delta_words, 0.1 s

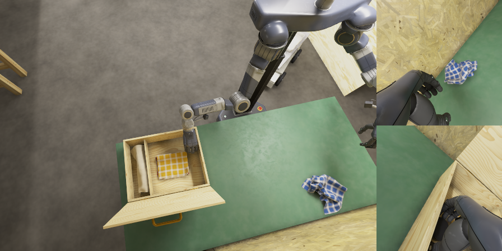R 23 1150 362, 0 100 0, 19 0 -98, 57, tips 15 11 125, 21 83 125, 3 83 125, -12 83 122, -27 85 109. L 845 936 326, 0 100 0, 10 0 99, 46, tips 15 -16 124, 21 -77 125, 4 -77 125, -13 -78 122, -28 -80 109. Base. Camera 2060, 0 92 39, 100 0 0

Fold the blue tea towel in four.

R right 1 up 35 tipaway 0 open 1t500499500i500500500m500500500r500500500l500500500 L right 0 tipaway 0 open 1t500500500i500499500m500500500r500499500l500500500 B500500500
